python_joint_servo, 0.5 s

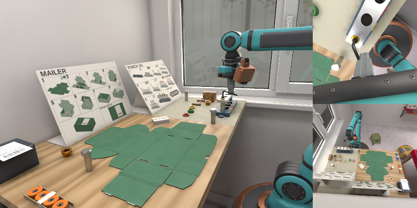R joints 9 -31 119 -1 92 -141, 334 -44 123, 0 -1 -100, -74 -67 1, 0. Camera 227 881 331, 46 -85 -27, -89 -46 -7
arm.servo_j([0.154, -0.546, 2.081, -0.009, 1.604, -2.462])
arm.gripper.move(0.000)

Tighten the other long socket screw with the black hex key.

arm.servo_j([0.132, -0.414, 2.006, 0.004, 1.548, -2.490])
